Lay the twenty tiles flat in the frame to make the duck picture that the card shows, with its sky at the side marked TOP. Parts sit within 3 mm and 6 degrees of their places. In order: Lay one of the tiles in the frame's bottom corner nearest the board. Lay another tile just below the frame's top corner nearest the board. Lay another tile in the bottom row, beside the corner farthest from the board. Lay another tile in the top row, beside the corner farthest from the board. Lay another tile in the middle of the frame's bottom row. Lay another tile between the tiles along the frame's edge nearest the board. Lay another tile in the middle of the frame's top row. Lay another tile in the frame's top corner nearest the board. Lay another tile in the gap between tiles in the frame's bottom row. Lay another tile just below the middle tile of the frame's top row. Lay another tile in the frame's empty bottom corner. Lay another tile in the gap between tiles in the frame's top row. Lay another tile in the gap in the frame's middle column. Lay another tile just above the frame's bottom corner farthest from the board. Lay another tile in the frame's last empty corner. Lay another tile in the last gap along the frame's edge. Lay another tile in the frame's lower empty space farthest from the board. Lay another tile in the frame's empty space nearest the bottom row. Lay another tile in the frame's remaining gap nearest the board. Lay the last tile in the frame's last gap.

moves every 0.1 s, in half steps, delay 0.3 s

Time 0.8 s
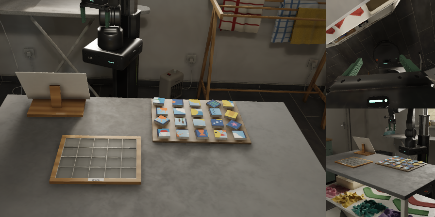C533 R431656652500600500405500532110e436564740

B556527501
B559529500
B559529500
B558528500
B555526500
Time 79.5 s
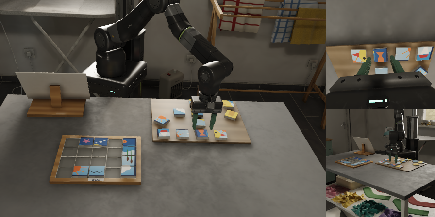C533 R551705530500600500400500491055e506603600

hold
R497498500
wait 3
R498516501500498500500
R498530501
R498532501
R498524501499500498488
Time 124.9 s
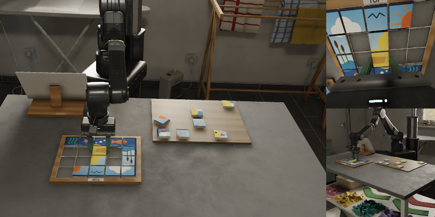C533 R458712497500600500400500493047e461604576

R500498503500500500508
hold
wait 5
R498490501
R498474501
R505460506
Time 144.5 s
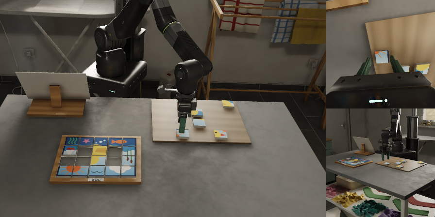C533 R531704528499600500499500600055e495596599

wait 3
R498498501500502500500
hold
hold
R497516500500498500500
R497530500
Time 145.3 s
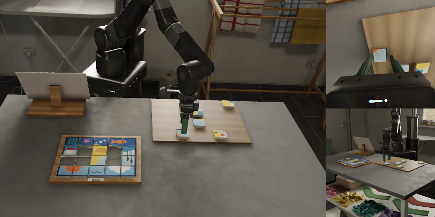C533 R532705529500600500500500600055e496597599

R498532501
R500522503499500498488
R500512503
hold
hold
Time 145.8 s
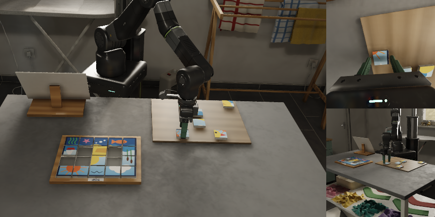C533 R532710529499600500499500600055e497599597

hold
hold
R497498502500500500495
hold
R498498501
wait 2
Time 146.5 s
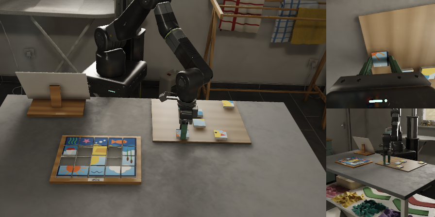C533 R532712529500600500499500600047e498600597

R500478503
R496460501500498500500
R484452495500492500500
R467456487500484500500
R436462474500472500500
R408468460500458500500
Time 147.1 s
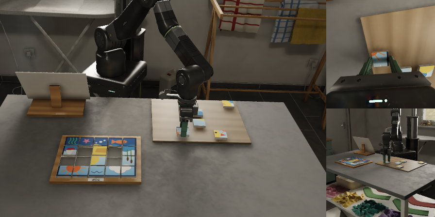C533 R532709529500600500499500600047e497598598

R391480451500450500500
R385490447500448500500
R383496447500446500500
R384498448498446501500
R384498448498446501500
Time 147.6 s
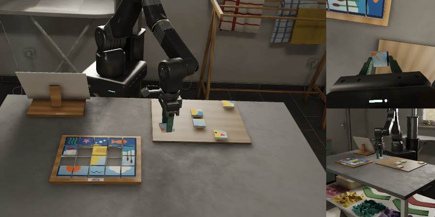C533 R513699520500600500468500595047e486593596

R384498448500446500500
R384498448500446500500
R384498448498446501500
R382498450498444501500
R382502450498444501500
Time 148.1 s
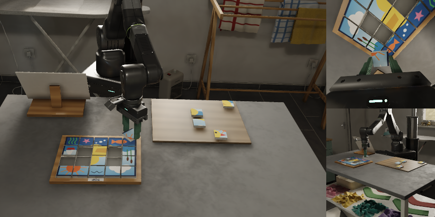C533 R485699507501600500430500571047e471596586

R384508448498446501500
R387512449498448501500
R403516457500454500500
R424518468500464500500
R455514482498478501500
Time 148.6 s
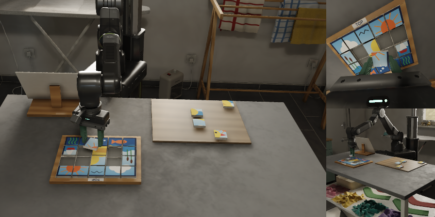C533 R450700491500600500403500522047e456604575

R479508493498490501500
R494502499
hold
hold
hold
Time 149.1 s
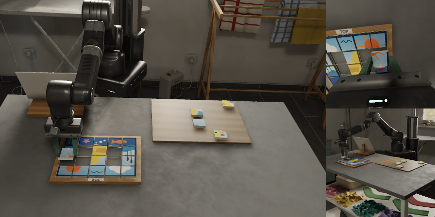C533 R432704482500600500400500494047e448613568

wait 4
R501512504
R501528504
R500530503
R498522501
R500516503
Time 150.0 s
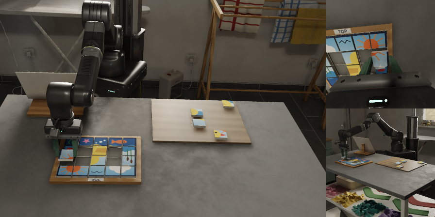C533 R432707483500600500400500494047e448614568

R500512503
hold
hold
hold
R500500503500500500510
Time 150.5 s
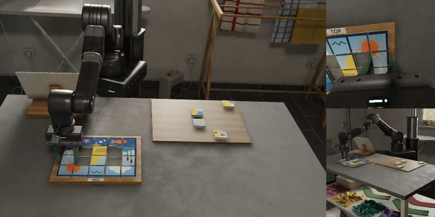C533 R432712483500600500400500494047e448616566

R500500503500500500508
hold
R498498501
R498488501
R500472503
R506458508500502500500
R518452516500506500500
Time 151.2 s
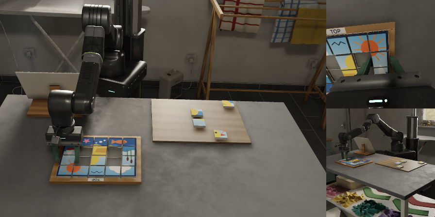C533 R432712483500600500400500494055e448616566

R540454532500516500500
R565462548500526500500
R585472563500532500500
R592484570500536500500
R595492573500538500500
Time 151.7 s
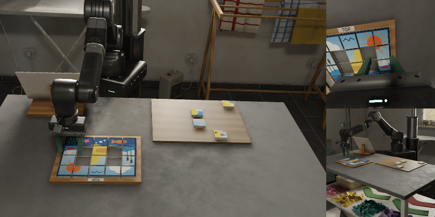C533 R437703486500600500400500500055e450609571

R597496572500540500500
R598496573502540499500
R596498575502538499500
R595498573500538500500
R597498572499540498500
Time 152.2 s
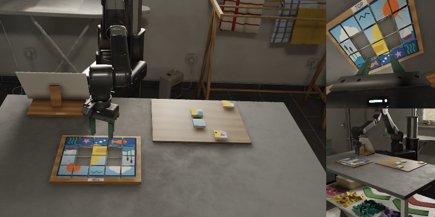C533 R462699504499600500406500534055e462595585

R597498572500540497500
R595498573502538499500
R595498573500538500500
R596498575500540500500
R596498575502540499500
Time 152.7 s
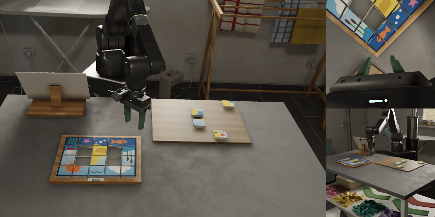C533 R489699523500600500424500566055e474587598

R597498572500538497500
R597500572499538498500
R597500572500540500500
R595506573502540499500
R595512573502538499500
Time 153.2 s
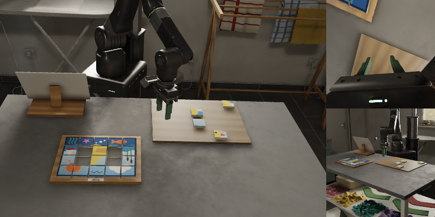C533 R513699541500600500450500587055e485583610

R587518566500534500500
R573522555500530500500
R549518538500522497500
R525512519500512497500
R508508507
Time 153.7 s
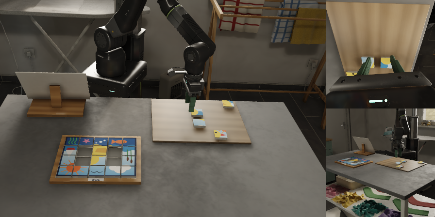C533 R542702562499600500487500599055e497585619

hold
hold
hold
hold
hold
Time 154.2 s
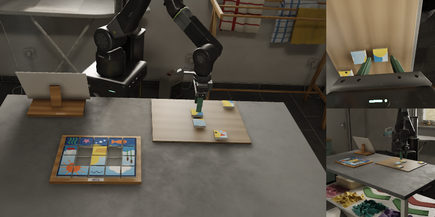C533 R549705567500600500497500600055e502587621

R497498500
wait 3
R497516500
R497532500
R498532501
R498520501500500500488
R498508501
R498502501
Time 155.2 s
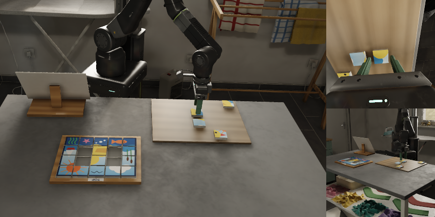C533 R549708567500600500497500600055e503588619

hold
hold
hold
hold
R498498501500500500495
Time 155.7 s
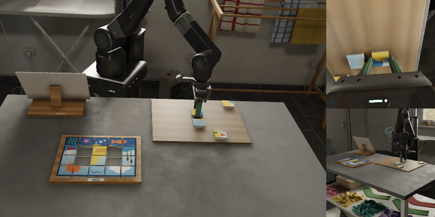C533 R549711567500600500497500600047e504590618

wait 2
R498480501
R496460498500498500500
R487454493500490500500
R471458482500478500500
R446464466500456500500
R422472449500434500500
R409482439500422500500
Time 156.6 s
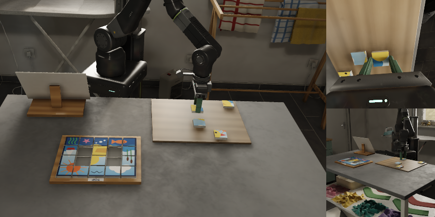C533 R548705566500600500494500600047e501587620

R404492435500418500500
R402496437498416501500
R402498437498414501500
R402498437500414500500
R401498435500414500500
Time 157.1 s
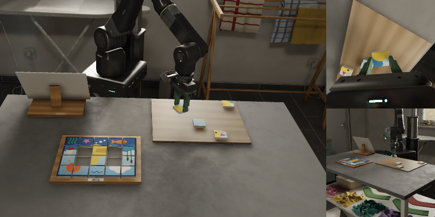C533 R528699553501600500439500579047e490583615

R401498435498414501500
R402498437498414501500
R404500438498414501500
R404498435498414501500
R402498437498414501500
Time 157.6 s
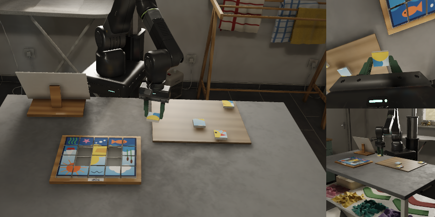C533 R501699535501600500401500510047e478584605

R402498437500414500500
R404500438500414500500
R404502438498416501500
R404506438498416501500
R406510438498416501500
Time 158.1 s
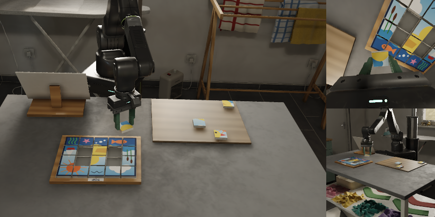C533 R475699517500600500424501435047e467589593

R418516447498428501500
R435516459500444500500
R462512477500464500500
R483508491497484500500
R494502499497494500500
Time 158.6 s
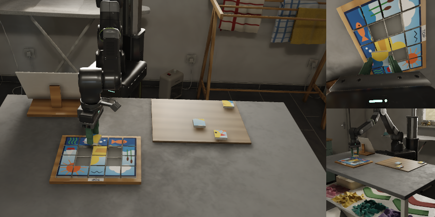C533 R452701501500600500483500401047e456598581

hold
hold
hold
hold
hold
